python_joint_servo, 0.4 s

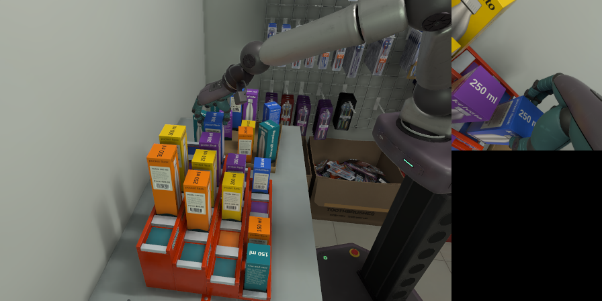R joints -27 47 -56 93 47 24 -32, 622 -160 276, -9 -26 -96, 95 -30 0, 47, tips 15 12 124, 23 74 125, 7 74 125, -10 42 56, -22 41 51. Torso joints 799. Base. Camera 731 596 721, -16 -80 -59, -98 18 1
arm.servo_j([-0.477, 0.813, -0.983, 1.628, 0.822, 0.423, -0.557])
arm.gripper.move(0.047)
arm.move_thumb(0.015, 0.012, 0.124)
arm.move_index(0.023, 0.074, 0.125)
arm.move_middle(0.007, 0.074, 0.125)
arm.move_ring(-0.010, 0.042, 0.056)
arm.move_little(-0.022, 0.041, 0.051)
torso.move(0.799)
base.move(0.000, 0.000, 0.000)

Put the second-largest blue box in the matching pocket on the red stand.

arm.servo_j([-0.472, 0.819, -0.971, 1.631, 0.829, 0.410, -0.560])
arm.gripper.move(0.032)
arm.move_thumb(0.016, 0.032, 0.121)
arm.move_index(0.022, 0.065, 0.123)
arm.move_middle(0.006, 0.064, 0.122)
arm.move_little(-0.021, 0.041, 0.052)
